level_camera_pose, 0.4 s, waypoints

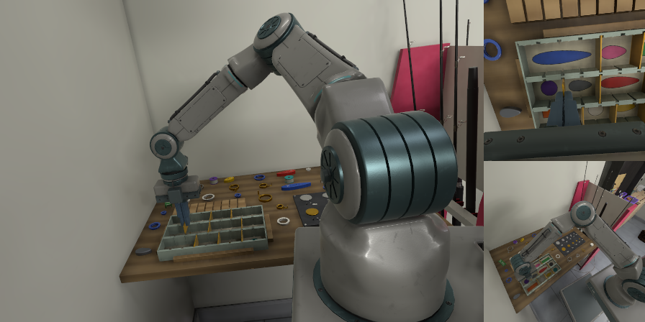R -208 427 726, 1 100 0, 100 -1 1, 1. Base. Camera 485, -4 35 93, 99 12 0
R448607431501600500600499501001 B500500500

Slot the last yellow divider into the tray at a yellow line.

R448610431501600500600499501000
